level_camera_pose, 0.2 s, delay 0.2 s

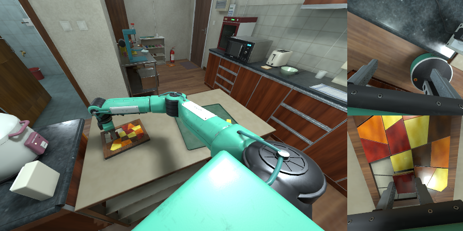R -358 553 440, 0 100 0, 54 0 -84, 41. L -636 372 -14, 0 100 0, 79 0 61, 110. Base. Head -37 42. Camera 1428, 0 67 74, 100 0 0
R411638360500600500554500416041 L341593246500600500579500561110 B500500500 E500500

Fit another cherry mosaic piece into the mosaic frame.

R411641360500600500554501416031
